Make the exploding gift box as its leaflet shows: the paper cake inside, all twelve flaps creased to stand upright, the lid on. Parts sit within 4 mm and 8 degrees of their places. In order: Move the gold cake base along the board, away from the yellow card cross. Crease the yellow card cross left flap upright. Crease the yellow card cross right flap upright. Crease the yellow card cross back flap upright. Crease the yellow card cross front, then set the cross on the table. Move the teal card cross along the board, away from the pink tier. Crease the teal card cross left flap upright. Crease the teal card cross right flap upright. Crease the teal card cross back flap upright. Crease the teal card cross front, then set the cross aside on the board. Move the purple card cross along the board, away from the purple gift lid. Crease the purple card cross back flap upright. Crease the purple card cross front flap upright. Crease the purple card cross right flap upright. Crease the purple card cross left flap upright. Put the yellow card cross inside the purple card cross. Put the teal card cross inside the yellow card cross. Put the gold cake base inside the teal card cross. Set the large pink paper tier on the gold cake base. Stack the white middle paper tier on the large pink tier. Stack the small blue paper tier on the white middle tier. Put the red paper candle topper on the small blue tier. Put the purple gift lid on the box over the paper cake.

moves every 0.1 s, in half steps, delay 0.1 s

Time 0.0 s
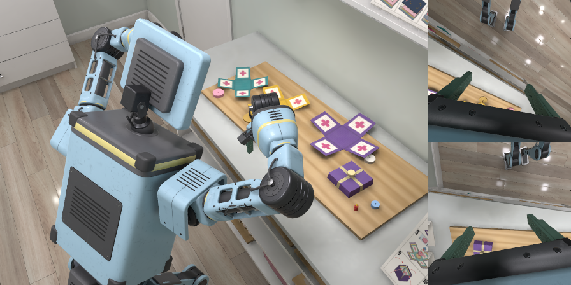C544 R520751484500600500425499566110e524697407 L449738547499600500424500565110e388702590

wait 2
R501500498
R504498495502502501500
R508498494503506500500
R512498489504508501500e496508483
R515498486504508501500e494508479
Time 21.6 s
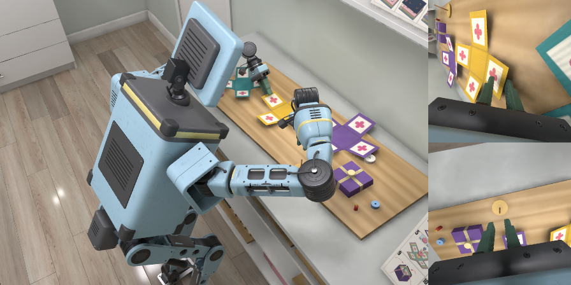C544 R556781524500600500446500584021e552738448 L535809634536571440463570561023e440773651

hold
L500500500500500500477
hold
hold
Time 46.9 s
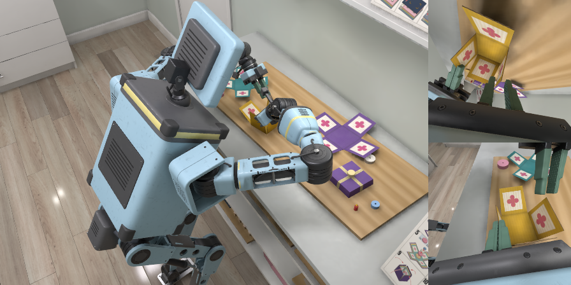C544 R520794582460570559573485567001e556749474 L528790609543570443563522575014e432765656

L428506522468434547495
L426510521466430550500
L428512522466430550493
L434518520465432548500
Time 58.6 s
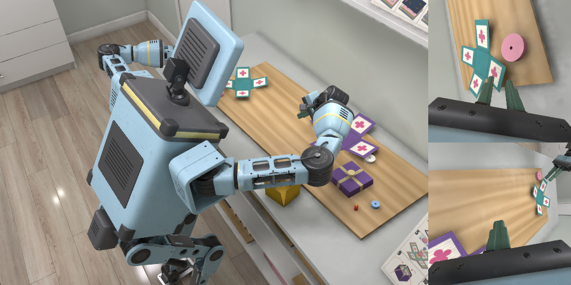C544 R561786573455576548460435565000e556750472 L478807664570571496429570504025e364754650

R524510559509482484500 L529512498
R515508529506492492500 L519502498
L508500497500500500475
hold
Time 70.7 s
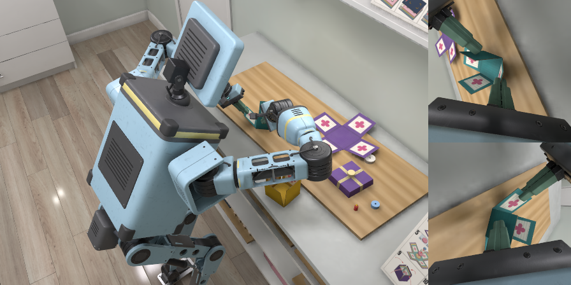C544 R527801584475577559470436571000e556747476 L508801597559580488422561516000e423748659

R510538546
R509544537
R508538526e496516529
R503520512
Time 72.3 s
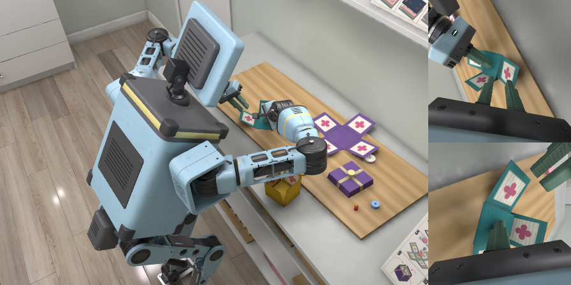C544 R529810594476577559470436571000e555753487 L506796599560579487426561529025e419746659

L524478524543562478504
L529478524545566479500
L528478526546566477500
L526480525546564477500
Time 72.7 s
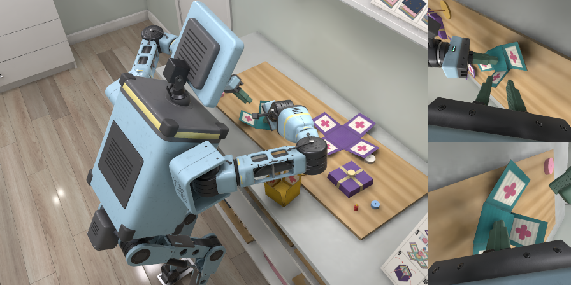C544 R529810594476577559470436571000e555753487 L511791604565574482461554575029e415742660

L523484522545564479503e495486498
L526490516544562481500
L525498512540556481500
L531516503526538486500
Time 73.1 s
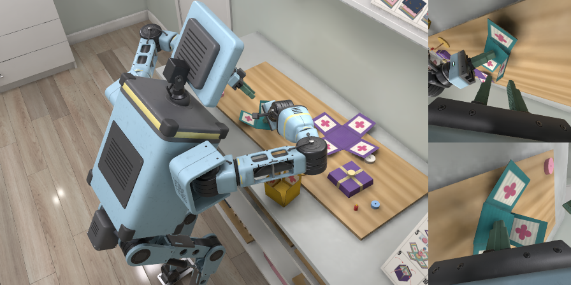C544 R529810594476577559470436571000e555753487 L517788608566570474508528596032e413740660

L538532498511516494500
L539540491
L532538488
L519524493
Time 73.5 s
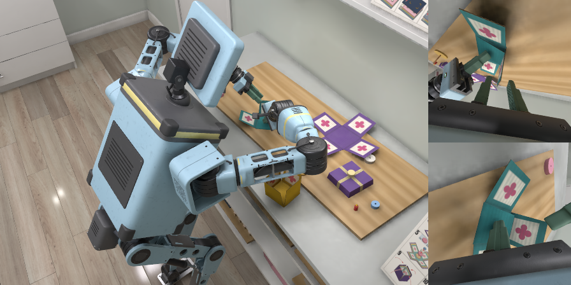C544 R529810594476577559470436571000e555753487 L524794607566569471521520596032e420743659

L505510498500500500468e511498496
L500500500
hold
hold
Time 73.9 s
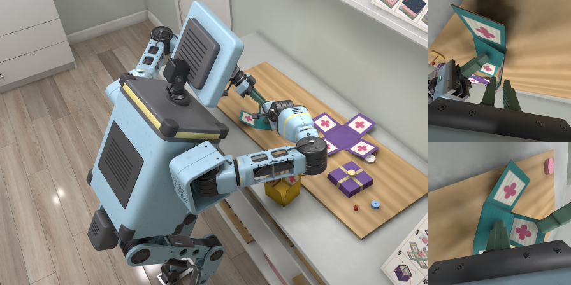C544 R529810594476577559470436571000e555753487 L526797607566569471521520596008e423743658

R501498503
R502476510 L500500496507500499500
R504448520 L500498491515500496500
R504430526 L499500493512500497500
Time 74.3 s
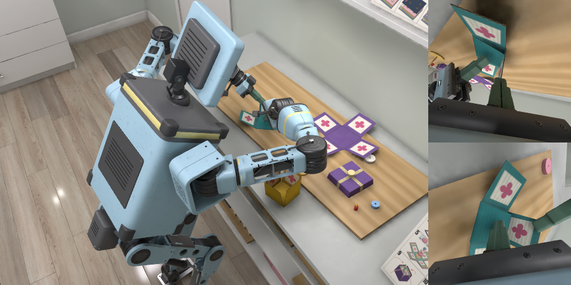C544 R529807596476577559470436571000e555752487 L526796606567570474521516596000e424743658

R504430524
R500448504
R496472480
R494492469 L499504497
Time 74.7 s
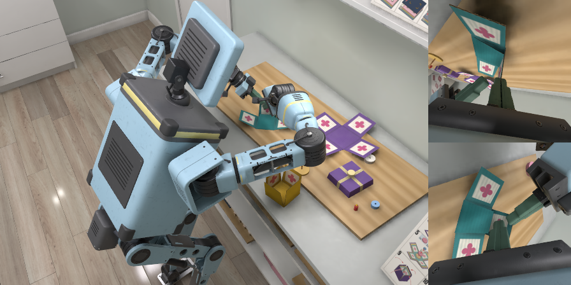C544 R529794598476577559470436571000e554747490 L526796606567570476521513597000e424742658

R494506469
R493510462e504490467
R489506451e505488456
R491502461e503498469
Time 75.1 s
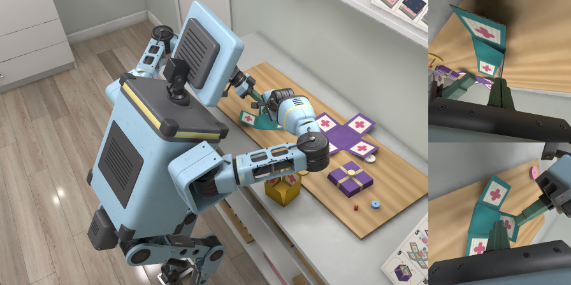C544 R528795590476577559470436571000e555745483 L526796606567570476521513597000e424742658

R496500485
R502486501
R504470506
R507472499500498500500 L505506498502514501500e506484496
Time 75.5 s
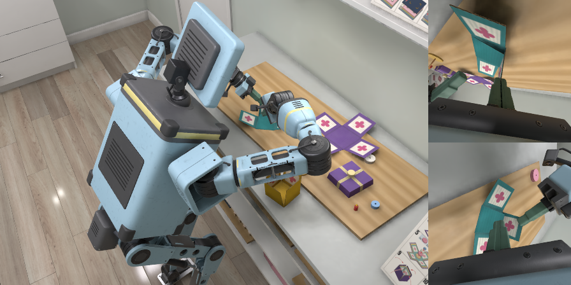C544 R527793587476577560470436571000e556744479 L526796606567570476521513597000e424743658

R512486492500494500500 L512504499502530501500
R518494489500492500500 L517504501504538502500
R519496487500492500500 L519502502502540501500e518530499
R527498479500490500500 L521504498502546501500e527562499
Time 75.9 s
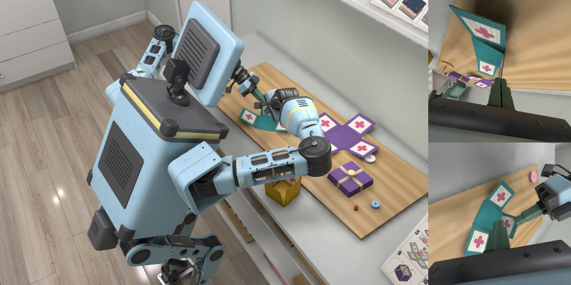C544 R530789585473577558467436569000e556744477 L529796605561570463541513590000e426741657

R541504468498484499500 L520506494502554501500e538578493
R551506460500480500500 L521506492502556501500e551576484
R560512450500476500500 L512506492502538501500e540550485
R565516444500472500500 L503506497503516499500
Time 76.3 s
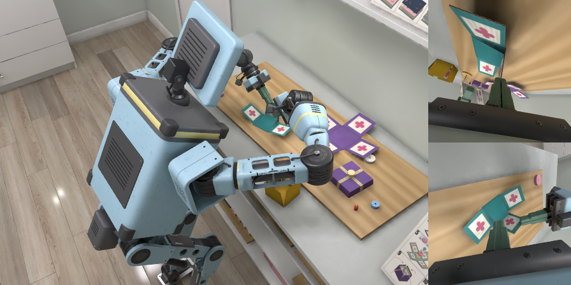C544 R539790578466577554459436565000e556747472 L533796604543570443571513570000e434756656

R558528450500474500500
R547546460500478500500
R530554477
R513550491
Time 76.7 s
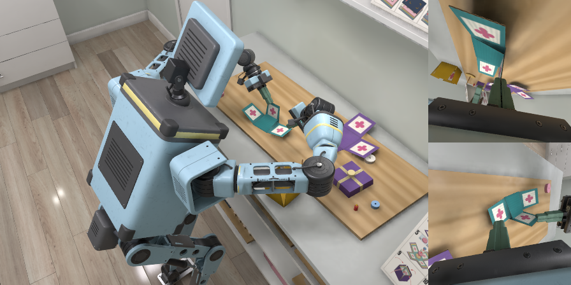C544 R551798567457576548448436556000e556755466 L533796604542569442573513568000e436758655

R503530499
hold
R499502502
hold
hold
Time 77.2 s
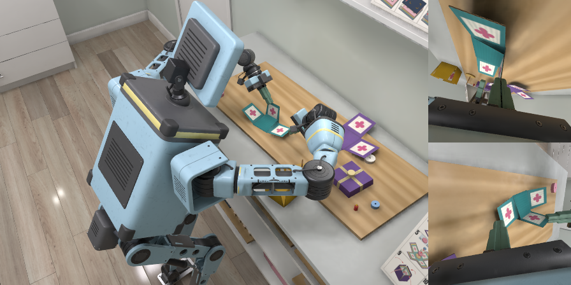C544 R552803567457577548448436556000e556758466 L533796604542569442573513568000e436758655

hold
R496514500 L494502508493500492500
R493530501e500504500 L489500515483500484500
R490538502e500510504 L490500513489500486500
R490532507
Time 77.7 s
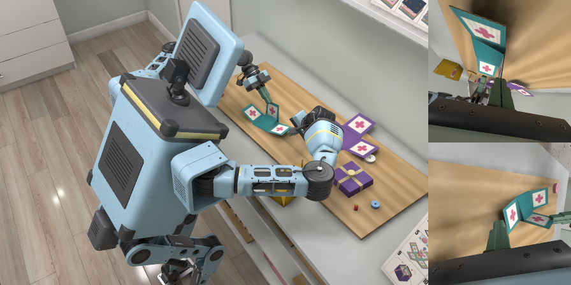C544 R551807567457577547448436557000e556759466 L532796605546563437573513567000e432762656

R481520518
R471502529 L502504501
R472480529 L506506496511500509500
R478462525 L510508492519500515500
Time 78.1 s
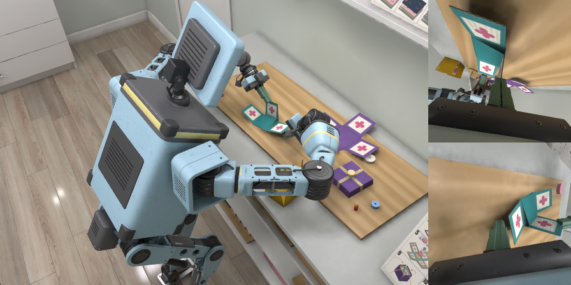C544 R547811571457577547448436557000e556761469 L532795605547561436574513567000e431763656

R478460525 L508506493517500512500
R471464531
R466472535500498500500e499478535
R465478539
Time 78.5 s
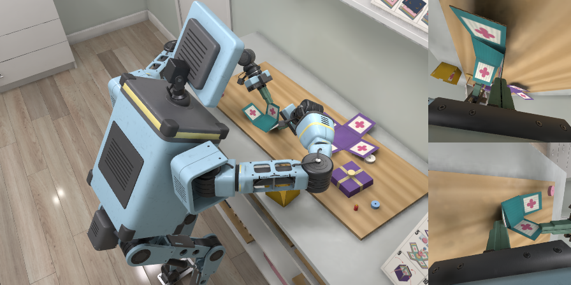C544 R541803576457577547448436557000e556757474 L533796604541570442573513568000e436759655

R463492538
R462506540
R464522541
R468534536
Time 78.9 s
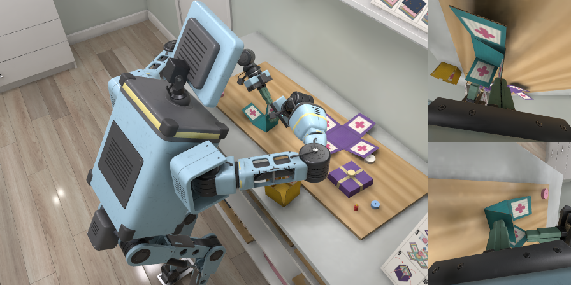C544 R533801585457577547447436556000e556755482 L533796604542570442572513568000e436758655

R475544526
R476558524
R477560522
R502504505500500500510 L502504505500500500500 B500500500
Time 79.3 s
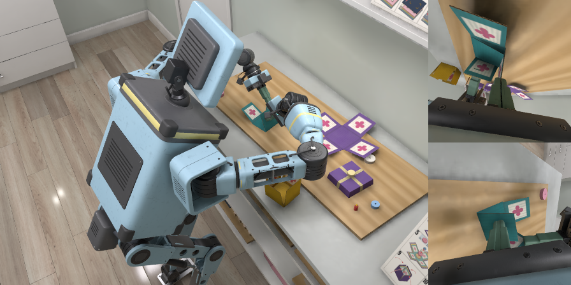C544 R530803589457576549448435555000e555757486 L533796605542570443572513568000e435759655

R502504505498500499505
hold
hold
hold
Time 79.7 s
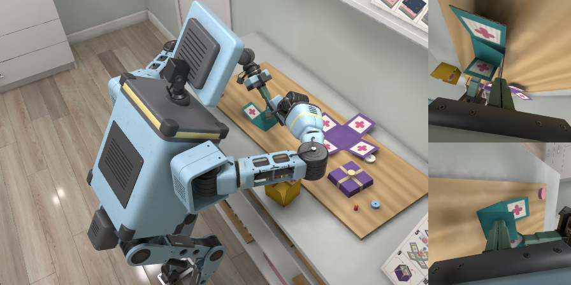C544 R530802590456575549449434555000e555758485 L533796606542570442572513568000e435759655

L502504501500500500500
L505504502493500506500
L510506507488500512500
L513508510486498516500
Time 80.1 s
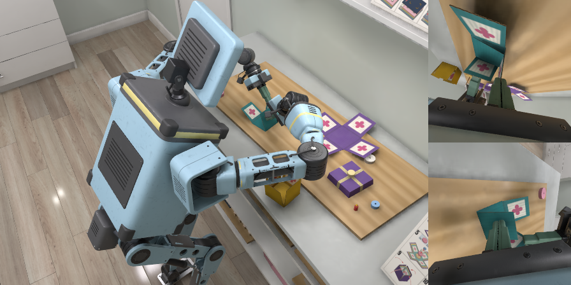C544 R530802590457575550449434555000e555758485 L533796606540570440572517567000e436759655

L512508508486498516500
L508506506491498509500
R501506498
R506500492496500498500
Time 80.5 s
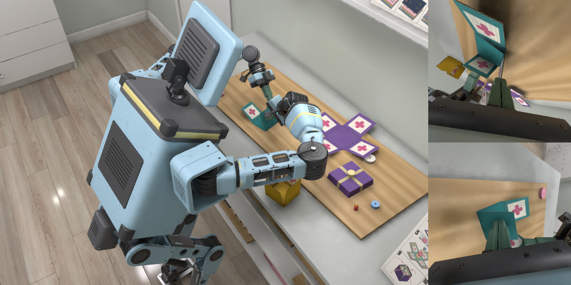C544 R530803590457575550449434555000e555758485 L535797608532567434570530565000e441761653

R512494483494500499500
R520490476
R524488471
R520476476
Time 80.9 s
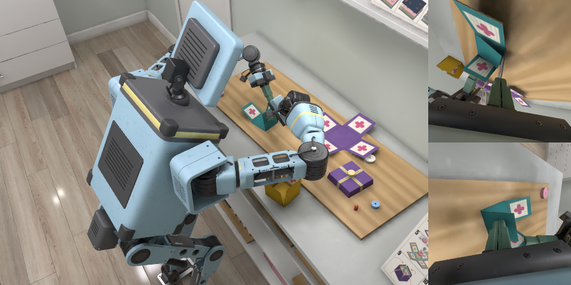C544 R533801587457577548449436557000e555756483 L535797608533567434570530565000e441761653

R513462486
R508456493e501472494
R504458495
R503474499
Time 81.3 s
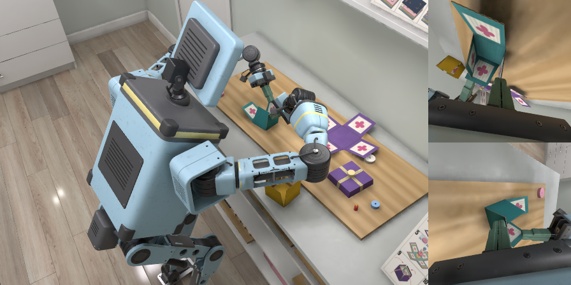C544 R535794583457577548449436557000e556753480 L535797608533567434570530565000e441761653

hold
hold
L502504501
hold
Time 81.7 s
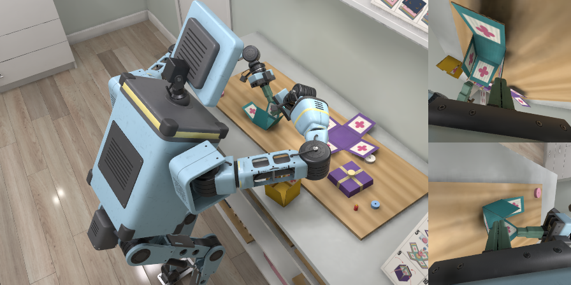C544 R536791583457577547449436557000e556751480 L535797608533567434569530565000e441761653

hold
R494502513 L499504497505500494500
R481502531 L494502493512500488500
R471502549 L491500491516498483500
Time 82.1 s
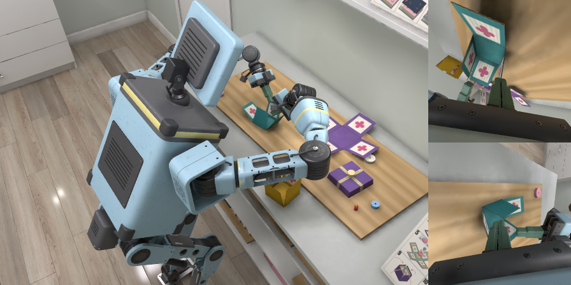C544 R535791584457577548449436557000e556751481 L535797607534568435570528565000e440761653

R468504556 L491502491517498481500
R478514545 L494502495513500486500
R489530524
R489528500
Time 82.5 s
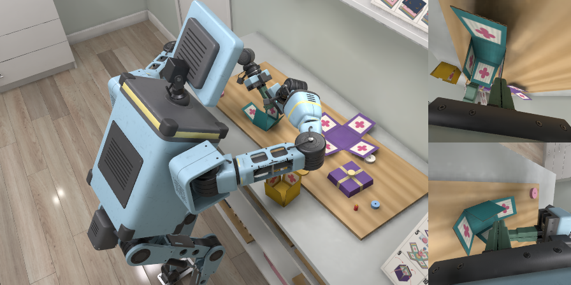C544 R529792594457577547448436557000e554752491 L533796605542570442572513568000e435759655

R476514480e505496480 L502504501
R468502470 Le497496501
R467500467
R474500475
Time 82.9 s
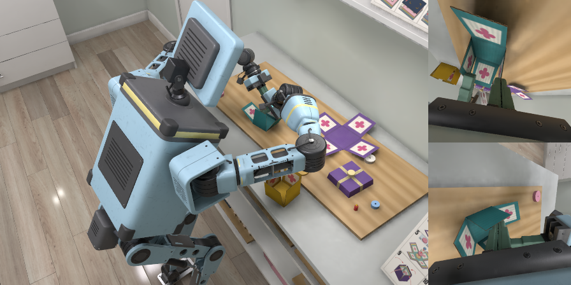C544 R525796591457577548449436557000e555752488 L533796605542570442572513568000e435759655

hold
R503488499
R511472500
R531470490
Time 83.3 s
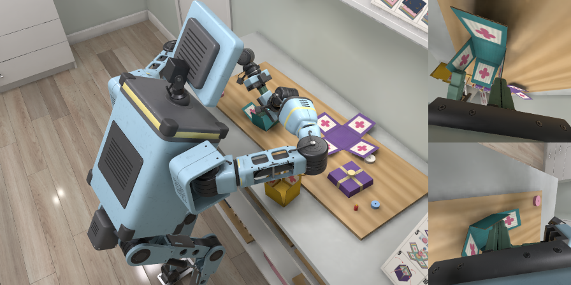C544 R522795588457577548449436557000e555751486 L533796605542570442572513568000e435759655

R558482469
R578492454
R588498446e505506445
R571510455e503506460
